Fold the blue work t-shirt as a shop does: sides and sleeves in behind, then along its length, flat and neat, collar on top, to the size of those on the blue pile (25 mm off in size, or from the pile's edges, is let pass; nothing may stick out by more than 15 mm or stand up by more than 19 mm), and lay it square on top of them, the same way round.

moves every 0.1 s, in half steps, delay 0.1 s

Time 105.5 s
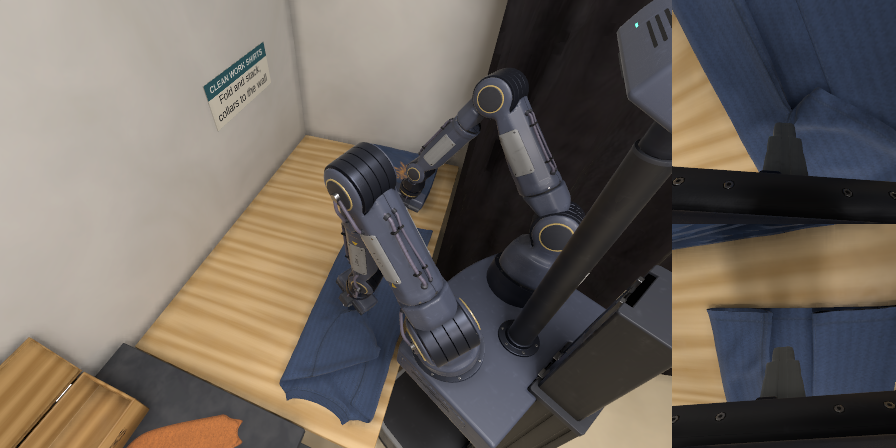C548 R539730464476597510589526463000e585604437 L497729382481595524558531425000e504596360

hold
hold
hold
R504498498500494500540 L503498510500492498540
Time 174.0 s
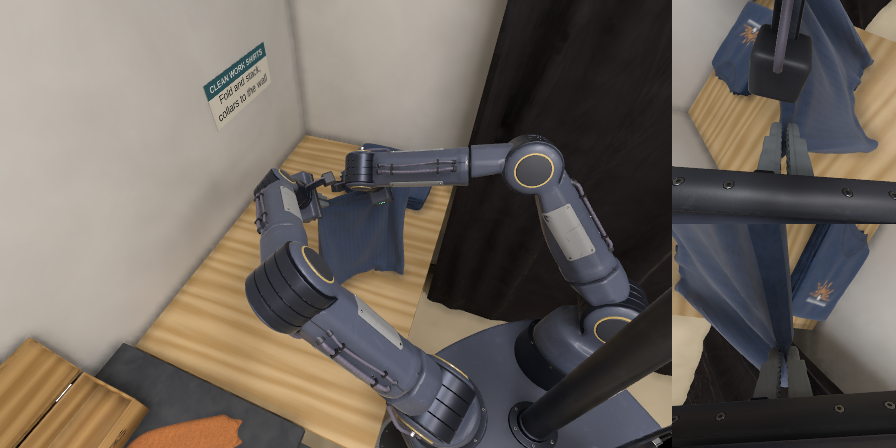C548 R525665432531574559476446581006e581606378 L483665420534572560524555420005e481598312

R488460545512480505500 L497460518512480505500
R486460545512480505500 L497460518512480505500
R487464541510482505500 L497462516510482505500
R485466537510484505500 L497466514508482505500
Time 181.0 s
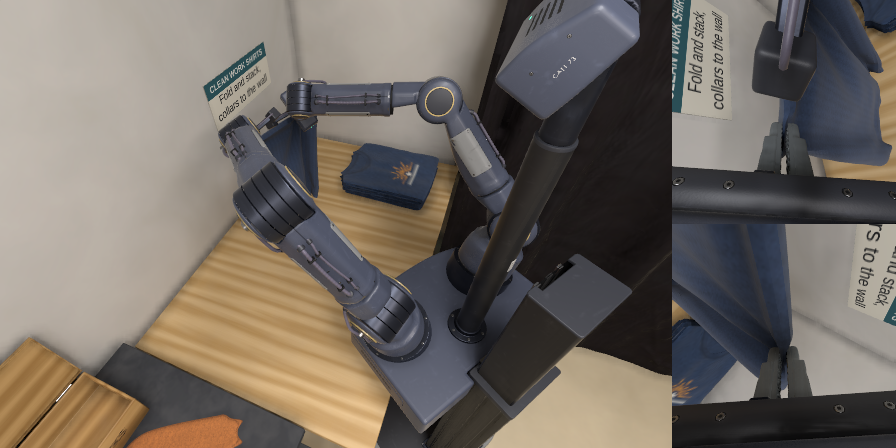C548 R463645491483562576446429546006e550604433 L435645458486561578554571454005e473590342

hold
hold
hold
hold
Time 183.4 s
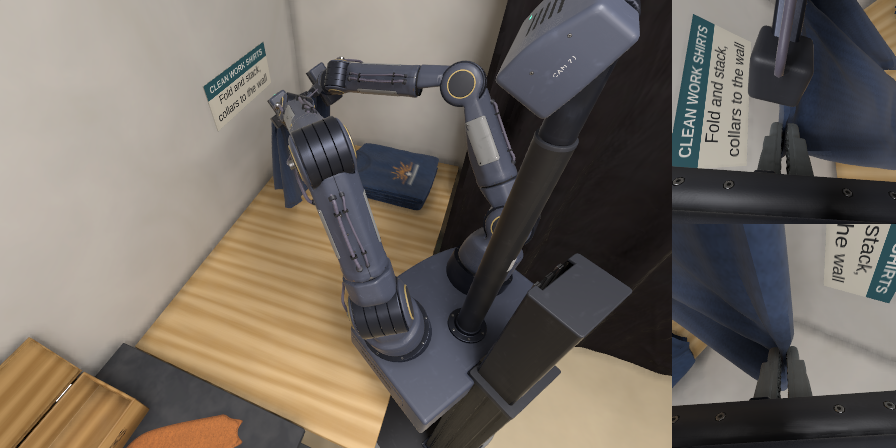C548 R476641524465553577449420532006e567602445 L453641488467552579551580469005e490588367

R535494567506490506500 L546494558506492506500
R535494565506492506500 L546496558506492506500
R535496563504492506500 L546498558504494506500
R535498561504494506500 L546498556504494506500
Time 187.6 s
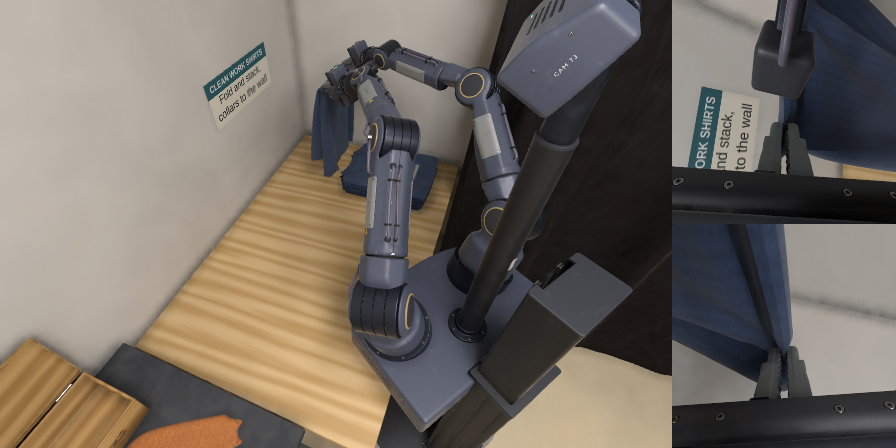C548 R500642568445541572457412518006e583617465 L484642528449540576544588483004e523610405

Re475490486
Re475492488
Re475494488
Re475494488
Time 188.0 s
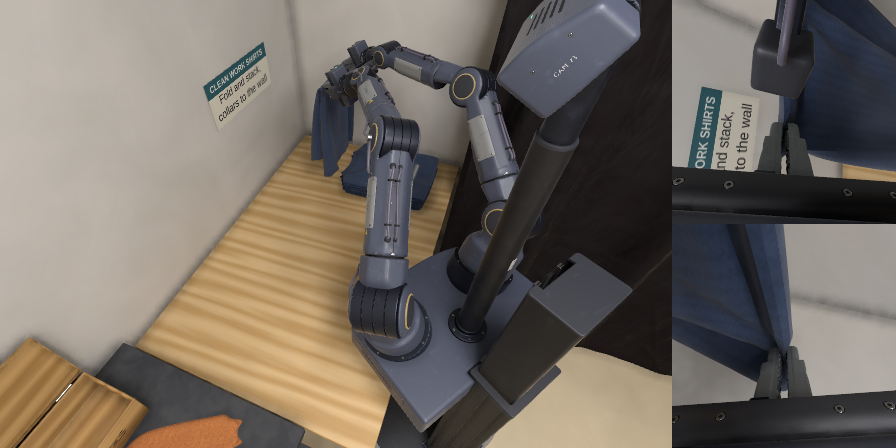C548 R500642568445542573456412518006e578613462 L484642528449540576544588483004e523610405

Re475496488
Re477498490
hold
hold
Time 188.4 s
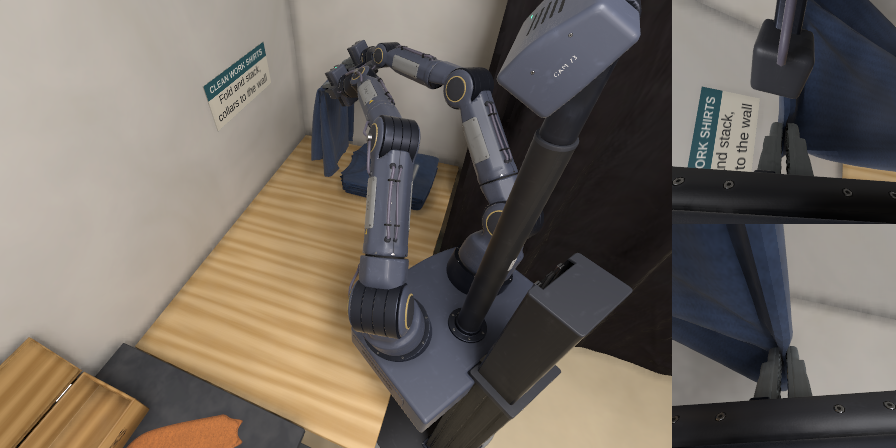C548 R500642568445541573456412518006e574612459 L484642528449540576544588483004e523610405

hold
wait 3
R498498498 L498498498
R496500500 L496500500500500502500
R496502502502500502500 L494502502
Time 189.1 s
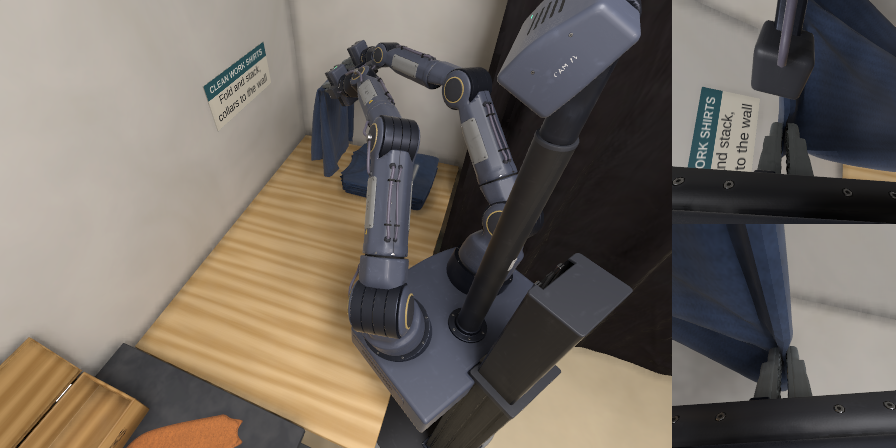C548 R500642568445542573456412518006e573612459 L484642528449540576544588483004e523611405

R494502504 L492504505502500502500
R494502506502502502500 L491504507502502502500
R491504507 L489508507
R489508509502502502500 L487508509502502502500
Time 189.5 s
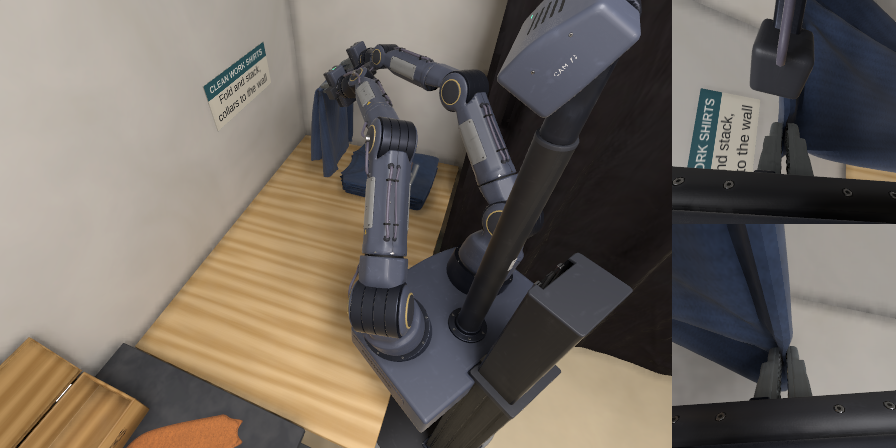C548 R499643570445541573458411517006e572614460 L482643529448539576542589483004e522612407

R491510511 L487510511502502502500
R491512511502502502500 L487512513502502502500
R491512511502504504500 L487514513502504502500
R491516513 L485516515502504502500
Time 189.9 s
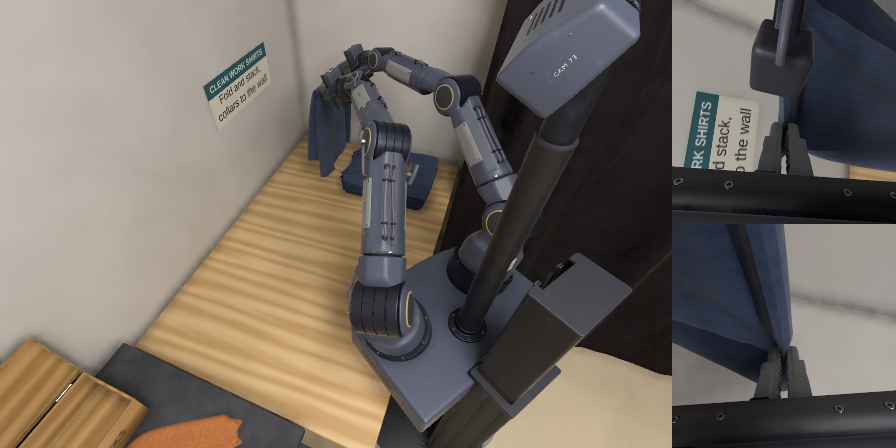C548 R496646573446539574459410518006e570618462 L479646533449538577541590482004e520616409

R489518513504502502500 L485518515502504502500
R491522513504504502500 L487522515502502502500
R493524511502504504500 L487524513504502504500
R493528511502504504500 L489530515504504504500
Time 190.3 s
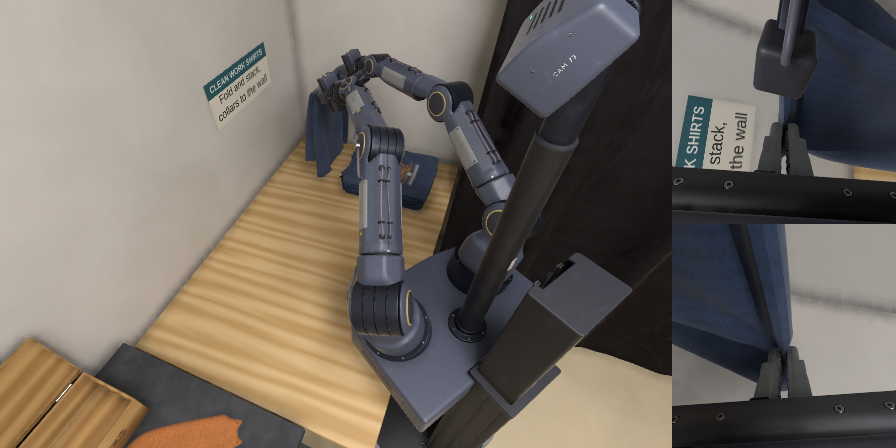C548 R494651577447537576461409518006e566623464 L476650537450537579539590482004e517620412

R495534514502504502500 L489534515502504502500
R495534510502504502500 L491534511502504502500
R500530504 L498528506
R517518491500502498500 L513522493498502498500
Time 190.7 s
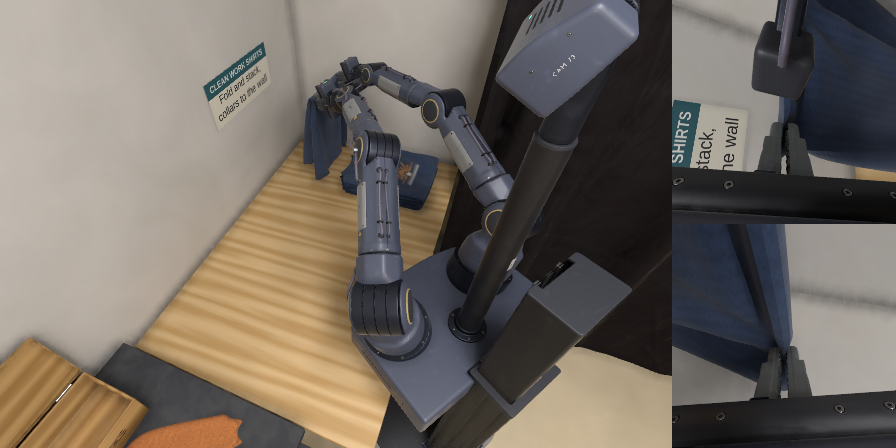C548 R493658580448536577464409518006e564629466 L474658540452535581536591482004e516626416

R532510482498500494500 L530512482496500494500
R540504475497500492500 L540506475497500492500
R542506475495500490500 L544504473497500490500
R540504477495500490500 L540504475495500490500
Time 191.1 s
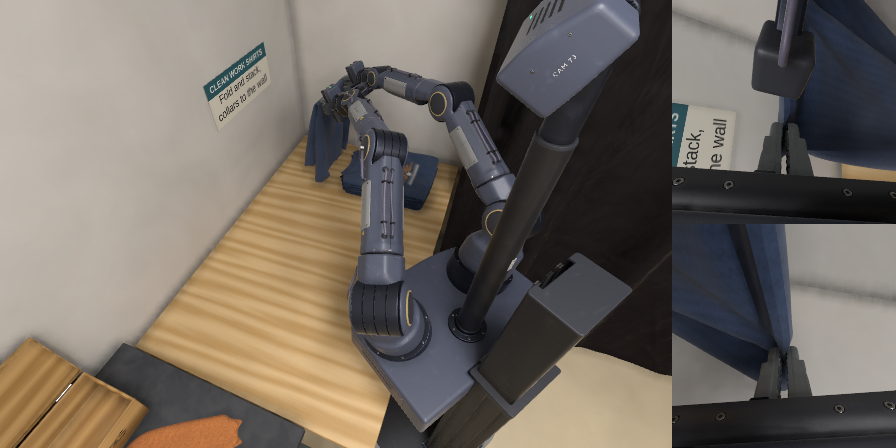C548 R500661577450540577460411520006e568624465 L481661538454538580540589480004e520624414

R540502475497500490500 L540504475495500490500
R540500475497500492500 L540502475497500492500
R540500475497502492500 L540502475497502492500
R540502477497502492500 L540500477497502492500
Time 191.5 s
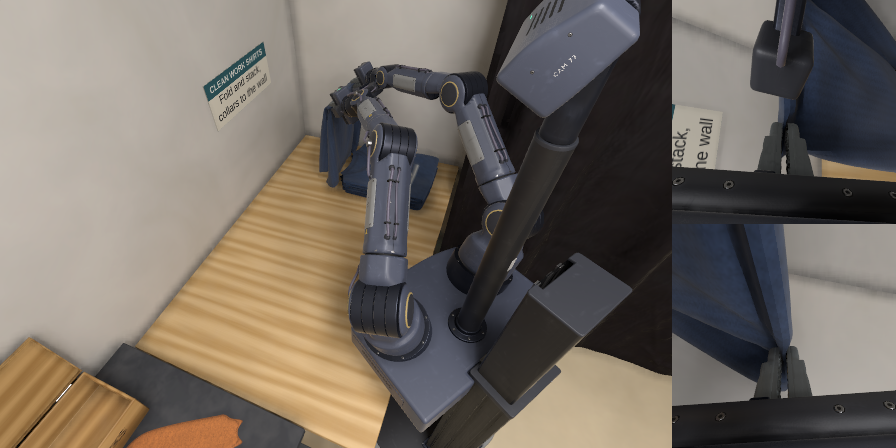C548 R508662573453545576454414523006e573616462 L489662533457544579546586478004e524619411

R538502477497502490500 L538502477497502492500
R538504477497502490500 L538504477497500490500
R536504477497500492500 L536506477497500490500
R536506479497500492500 L536508477497502492500
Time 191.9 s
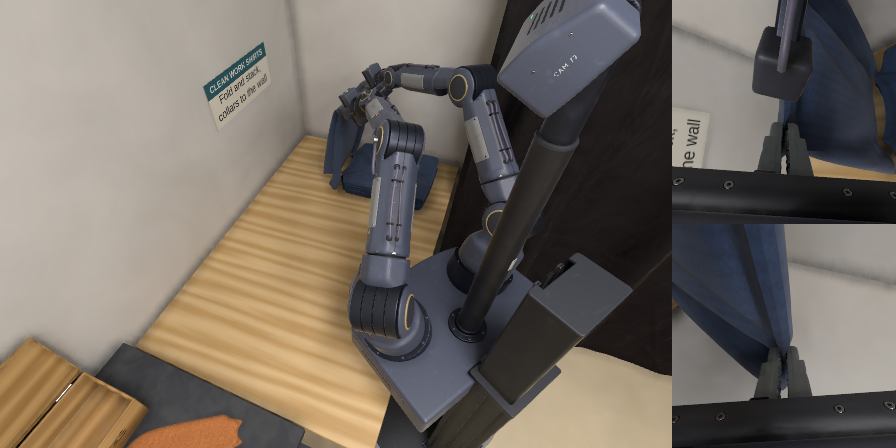C548 R516663568457550575449418525006e576610458 L497663529461549578552582475004e527615408

R536508481497502492500 L534508479496502494500
R532512478497502492500 L532510478497500492500
R532512480499502492500e503488488 L530512480497500492500
R530512480499500492500e503490490 L530514480499502492500
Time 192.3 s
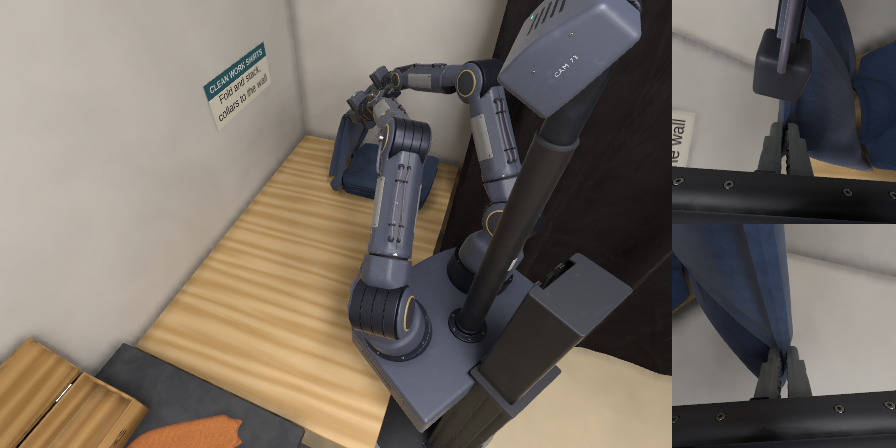C548 R523665565460553575445421527006e580606456 L504665526464552577555579473004e529612405

R528510482499500492500 L530512482498502494500
R525512484496500494500 L526512482498500494500
R525514484496502494500 L526514482496500494500
R523512486498502494500 L523512484496502494500
